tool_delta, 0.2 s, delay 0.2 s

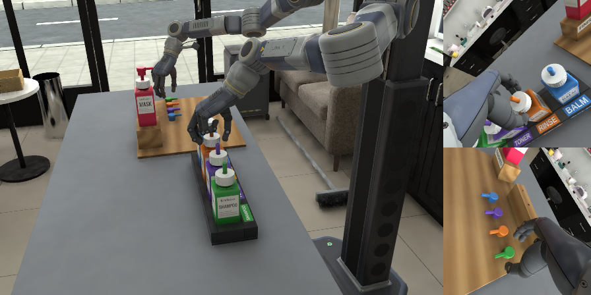R -228 569 1563, 0 100 0, -53 0 -85, 53, tips 15 13 124, 24 81 125, 6 81 125, -10 40 66, -22 39 59. L -40 477 966, 0 100 0, 100 0 9, 49, tips 15 -15 124, 24 -79 125, 7 -79 126, -10 -40 66, -22 -39 60. Base. Camera 627, -2 46 89, 100 3 0

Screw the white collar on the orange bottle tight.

R499500500t500500500i500500500r500500499l500500500 L501499500500500405501t501500500r500500500l500500500 B500500500
